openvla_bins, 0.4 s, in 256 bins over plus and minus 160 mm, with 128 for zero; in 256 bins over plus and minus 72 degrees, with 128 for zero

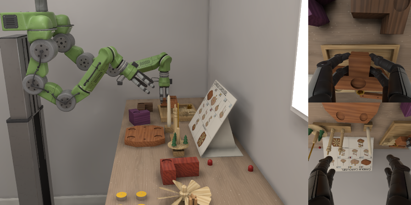R -28 -85 1647, 78 58 24, -10 -27 96, 126, tips 18 -74 147, 18 74 147, -18 74 147, -18 -74 147. L 63 -14 2031, 1 96 26, -2 -26 96, 42, tips 18 30 145, 18 -29 146, -18 -30 145, -18 28 146. Base. Camera 638, -2 -96 -27

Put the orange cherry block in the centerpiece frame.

127 128 128 128 128 128 255 128 128 128 128 128 128 128 128 128 128 128 128 131 135 131 129 125 128 56 128 128 128 128 128 128 128 128 128 128 128 128 128 128 128
